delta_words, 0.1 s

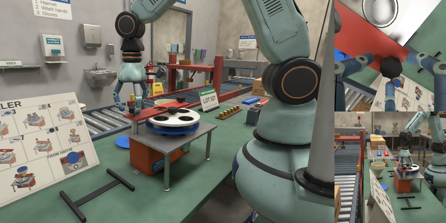R -109 182 621, 1 100 0, -59 0 -81, 62, tips 0 -39 146, 33 19 146, -34 20 146. Base. Camera 426, 1 30 95, 100 -2 0

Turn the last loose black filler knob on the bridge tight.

R right 7 up 1 away 1 ccw 21 open 1t500499500i500500500m500501500
